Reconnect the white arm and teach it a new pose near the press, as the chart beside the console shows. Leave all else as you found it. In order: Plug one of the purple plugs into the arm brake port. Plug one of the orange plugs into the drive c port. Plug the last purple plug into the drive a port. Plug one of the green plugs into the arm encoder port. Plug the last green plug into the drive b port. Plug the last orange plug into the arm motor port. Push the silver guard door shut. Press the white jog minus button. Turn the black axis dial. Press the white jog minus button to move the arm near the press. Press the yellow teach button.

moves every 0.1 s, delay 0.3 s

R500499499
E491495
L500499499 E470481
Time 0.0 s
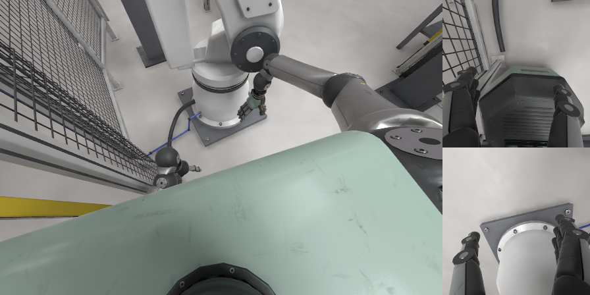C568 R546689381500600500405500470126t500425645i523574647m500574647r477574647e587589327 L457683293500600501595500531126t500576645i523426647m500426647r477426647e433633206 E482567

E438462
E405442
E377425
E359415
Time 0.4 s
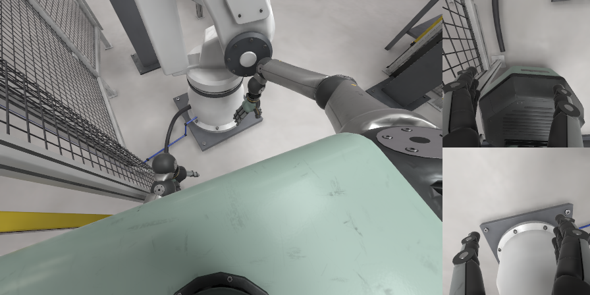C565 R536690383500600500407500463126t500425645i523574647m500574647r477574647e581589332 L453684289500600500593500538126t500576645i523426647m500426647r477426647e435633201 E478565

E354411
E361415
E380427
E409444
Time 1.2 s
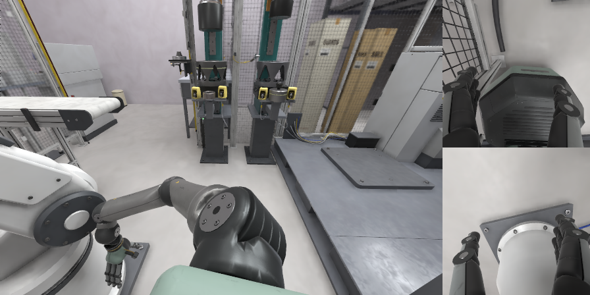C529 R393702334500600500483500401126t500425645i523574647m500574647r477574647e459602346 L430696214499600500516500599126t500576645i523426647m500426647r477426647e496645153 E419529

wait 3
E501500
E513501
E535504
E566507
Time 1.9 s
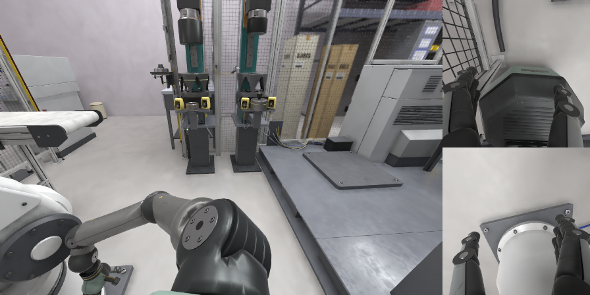C527 R386703327500600500490500401126t500425645i523574647m500574647r477574647e451602343 L431697210499600500509500600126t500576645i523426647m500426647r477426647e501646153 E416527

E597511
E624514
E644517
E657518
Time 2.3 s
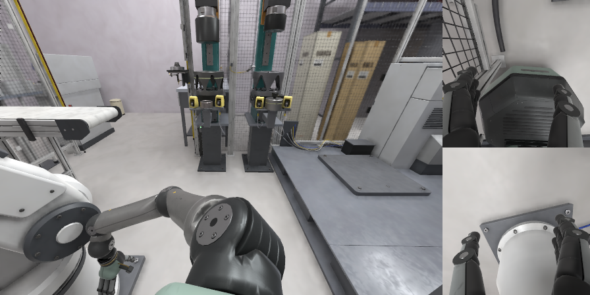C528 R399703340500600500478500403126t500425645i523574647m500574647r477574647e466602348 L430696219499600500522500598126t500576645i523426647m500426647r477426647e491646153 E423528

E660518
E654517
E639516
E617514
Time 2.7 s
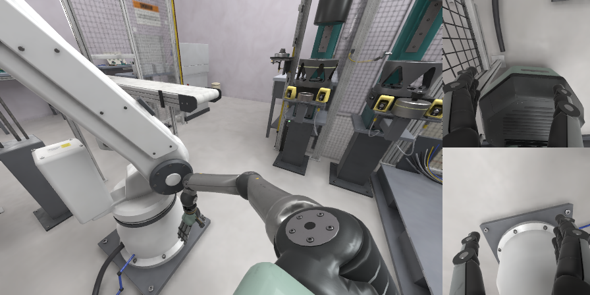C532 R478701378500600500428500431126t500425645i523574647m500574647r477574647e539601348 L437695260499600500572500570126t500576645i523426647m500426647r477426647e452644172 E456532

E588510
E554506
hold
hold
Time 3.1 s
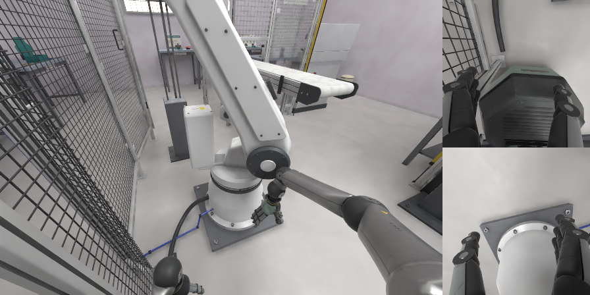C536 R571700364500600500401500487126t500425645i523574647m500574647r477574647e602599304 L468693292500600501599500514126t500576645i523426647m500426647r477426647e429643212 E492536

hold
hold
hold
hold
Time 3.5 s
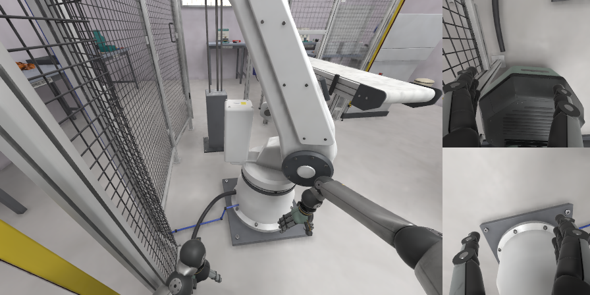C537 R595699349500600500400500505126t500425645i523574647m500574647r477574647e614599284 L480693298500600501600500496126t500576645i523426647m500426647r477426647e427642226 E503537

hold
B496495498
B488485493
B478473488
B471463483
R501499499 B467458481
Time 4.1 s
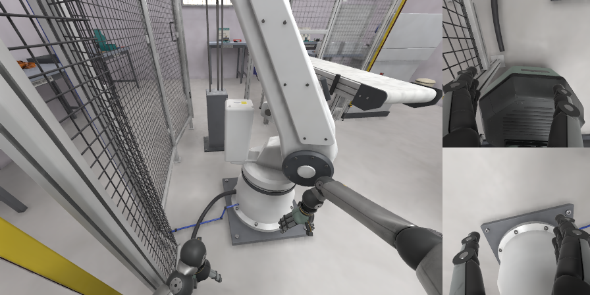C537 R596699348500600500400500506126t500425645i523574647m500574647r477574647e615598284 L481693297500600500600500495126t500576645i523426647m500426647r477426647e427642226 E503537

B465456480
B467459482
B474467485
B483479490
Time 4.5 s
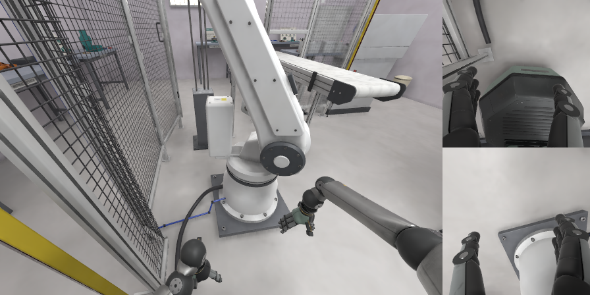C537 R596699348500600500400500506126t500425645i523574647m500574647r477574647e612598286 L481693297500600501600500495126t500576645i523426647m500426647r477426647e424642227 E503537

B492490495
B501497497
B507495495
B512488492
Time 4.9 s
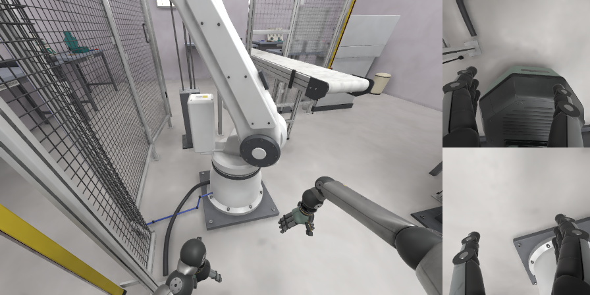C537 R595699349500600500400500506126t500425645i523574647m500574647r477574647e613599285 L480693298500600501600501495126t500576645i523426647m500426647r477426647e426643227 E503537

B517482488
B521477484
B525473481
B530468478
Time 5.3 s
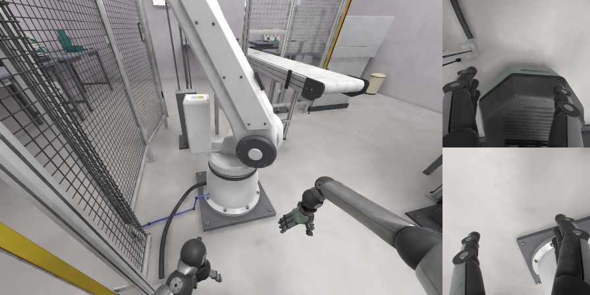C537 R596699349500600500400500506126t500425645i523574647m500574647r477574647e614599284 L481693298500600501600500495126t500576645i523426647m500426647r477426647e426643225 E503537

B534464475
B537460473
B539457471
B542454468
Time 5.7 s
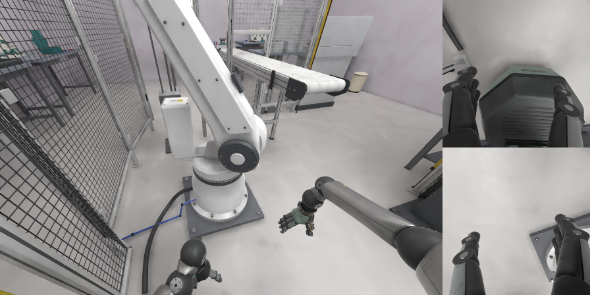C537 R596699349500600500400500506126t500425645i523574647m500574647r477574647e612599284 L481693298500600501600500495126t500576645i523426647m500426647r477426647e425643224 E503537

B544452467
B546450466
B547447464
B548446463
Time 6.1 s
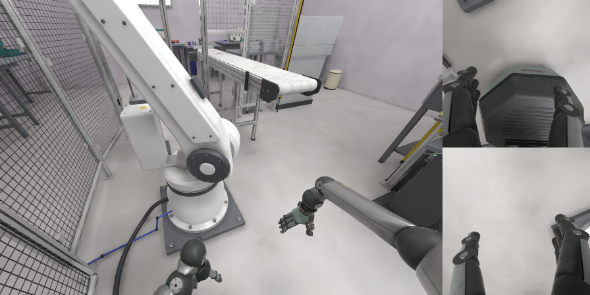C537 R596699348500600500400500506126t500425645i523574647m500574647r477574647e611599283 L481693298500600501600500495126t500576645i523426647m500426647r477426647e424642223 E503537

B549446463
B549446463
B548447464
B546449465
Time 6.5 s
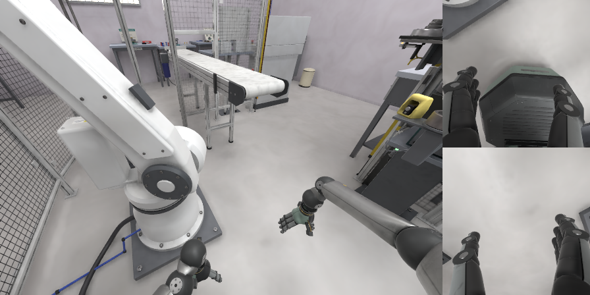C537 R596699348500600500400500506126t500425645i523574647m500574647r477574647e611599283 L481693298500600501600500495126t500576645i523426647m500426647r477426647e424642222 E503537

B544451466
B543453468
B540457470
B537460472
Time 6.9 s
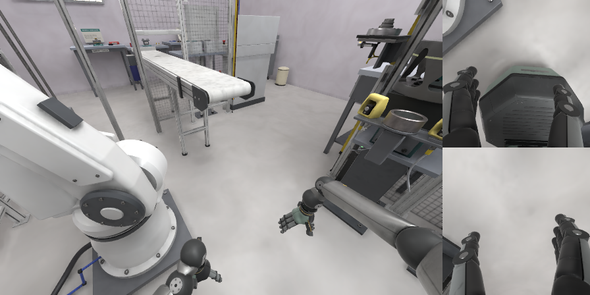C537 R595699348500600500400500506126t500425645i523574647m500574647r477574647e611598283 L480693298500600500600500495126t500576645i523426647m500426647r477426647e424642222 E503537

B533464475
B530468478
B526472481
B522476484
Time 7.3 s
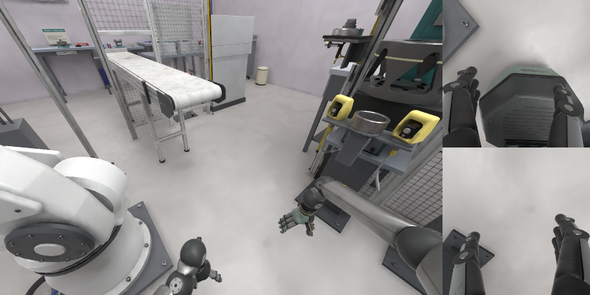C537 R595699348500600500400500506126t500425645i523574647m500574647r477574647e612598283 L480693298500600501600500495126t500576645i523426647m500426647r477426647e424642223 E503537

B516483488
B512488491
B507493494
hold
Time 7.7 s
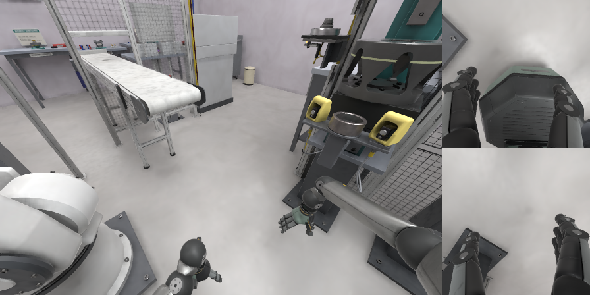C537 R595699348500600500400500506126t500425645i523574647m500574647r477574647e613598283 L480693297500600500600500495126t500576645i523426647m500426647r477426647e425642224 E503537

hold
hold
hold
hold
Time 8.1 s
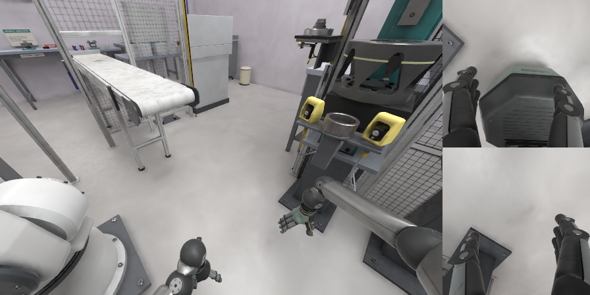C537 R595699348500600500400500506126t500425645i523574647m500574647r477574647e614598284 L480693298500600501600500495126t500576645i523426647m500426647r477426647e427642226 E503537

hold
hold
R500498500 L500498500
R500495500e499497501 L500496500e501497500
R500492499e499493501 L499493500e501492500
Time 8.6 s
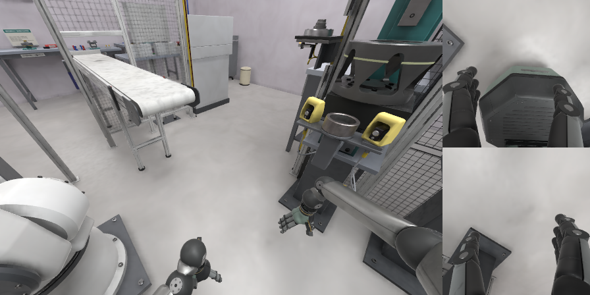C537 R595699348500600500400500506126t500425645i523574647m500574647r477574647e615599284 L480693298500600501600500495126t500576645i523426647m500426647r477426647e427642226 E503537

R499488499e499489501 L499489499e501489500
R499486499e499487501 L500486499e501486500
R500482500e499484501 L500483499e501483500
R500480500e499481501 L500480500e501481500
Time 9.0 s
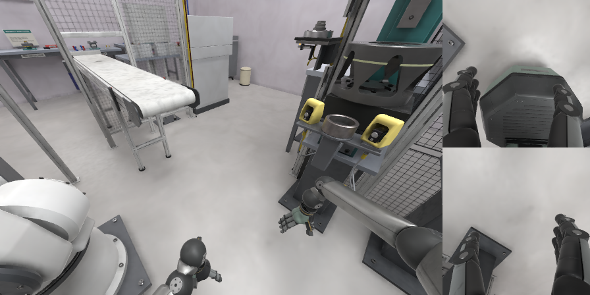C537 R596699348500600500400500506126t500425645i523574647m500574647r477574647e615599284 L480693298500600501600500495126t500576645i523426647m500426647r477426647e427643226 E503537

R499477499e500479501 L499478500e500480501
R499474499e501478500 L499475500e500480502
R500474500e500479500 L500475499e500480502
R500476500e499479501 L500476500e500479501
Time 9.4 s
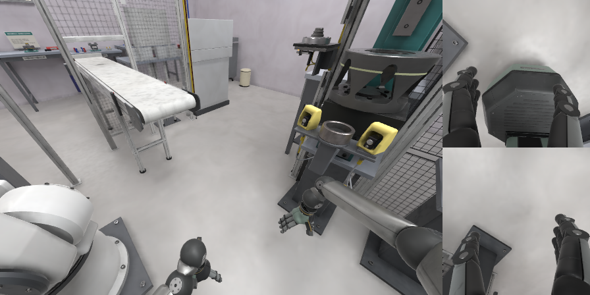C537 R595699348500600500400500506126t500425645i523574647m500574647r477574647e615600284 L480692298500600501600500495126t500576645i523426647m500426647r477426647e427644226 E503537

R499479499e498480501 L499480500e501479500
R499478499e499479501 L499479500e501479500
R500478500e499479501 L500478499e501479500
R500478500e499479501 L500478499e501479500
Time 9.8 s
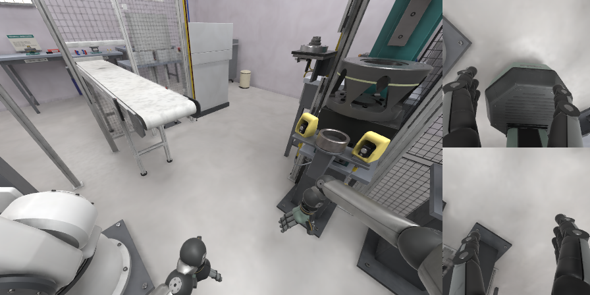C537 R596697348500600500400500506126t500425645i523574647m500574647r477574647e615599284 L481691298500600501600500495126t500576645i523426647m500426647r477426647e426644226 E503537

R499478499e499479501 L499479499e501479500
R499479499e499480501 L499480500e501480500
R500477500e499479501 L499478500e501480501
R500479499e499480501 L500479499e501480501
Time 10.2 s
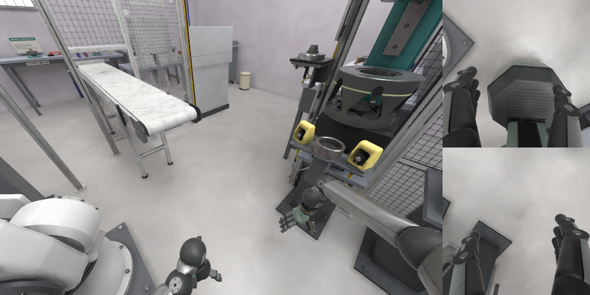C537 R596698348500600500400500506126t500425645i523574647m500574647r477574647e615599284 L481691298500600501600500495126t500576645i523426647m500426647r477426647e426643226 E503537

R499479499e499480501 L500480499e501480500
R499480499e498481501 L499481499e501480500
R500478500e499480501 L499479500e501480501
R500477500e499479501 L500478500e501479501
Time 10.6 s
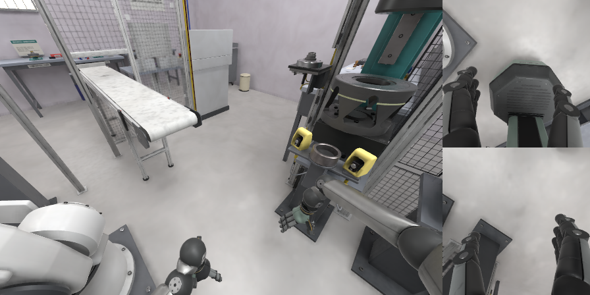C537 R596697348500600500400500506126t500425645i523574647m500574647r477574647e615599284 L481691298500600501600500495126t500576645i523426647m500426647r477426647e426644226 E503537

R499478500e499479501 L500479500e501479500
R499480499e498481501 L499481499e501480500
R499478499e499479501 L499478499e501480500
R500477499e499479501 L500478499e501480500
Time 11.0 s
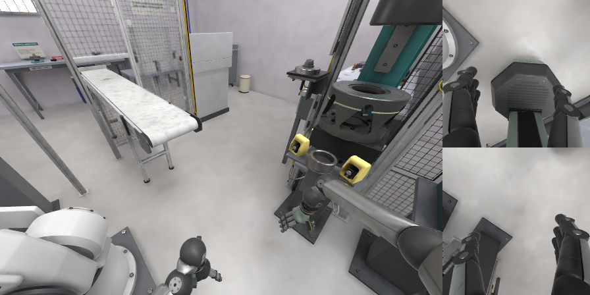C537 R596697349500600500400500506126t500425645i523574647m500574647r477574647e615599284 L481691298500600501600500495126t500576645i523426647m500426647r477426647e426644226 E503537

R500478499e499480501 L500479499e501480501
R500479499e498480501 L500480500e501480501
R499480499e498481501 L499480500e501480500
R499478500e499480501 L499479500e501480500
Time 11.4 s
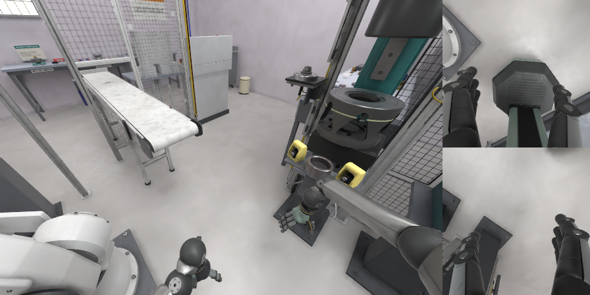C537 R596697348500600500400500506126t500425645i523574647m500574647r477574647e615599284 L481691298500600501600500495126t500576645i523426647m500426647r477426647e426644226 E503537

R499478500e499479501 L499479499e501480500
R499480499e498480501 L499480499e501480500
R499480499e498480501 L500480499e501480500
R500478499e499480501 L500479499e501480501
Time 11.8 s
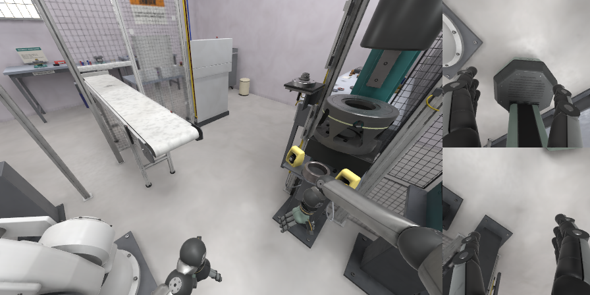C537 R595697348500600500400500506126t500425645i523574647m500574647r477574647e615599283 L480691298500600501600500495126t500576645i523426647m500426647r477426647e426644226 E503537

R500477500e499479501 L500478499e501480501
R499479499e499480501 L499479500e501480501
R499479499e498480501 L499480500e501480500
R499479499e498480501 L499480499e501480500
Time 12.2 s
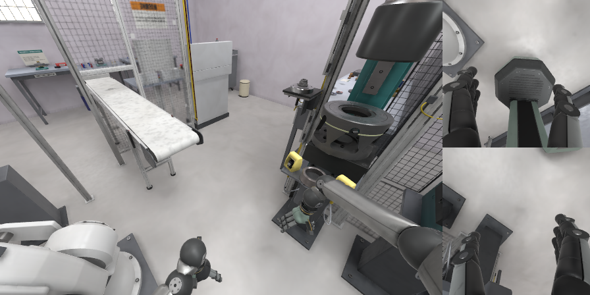C537 R596697348500600500400500506126t500425645i523574647m500574647r477574647e615599283 L481691298500600501600500495126t500576645i523426647m500426647r477426647e426644226 E503537

R499478499e499480501 L499479499e501480500
R499479499e499480501 L499479499e501480500
R500479499e498480501 L499479499e501480501
R500478500e498480501 L500479499e501480501
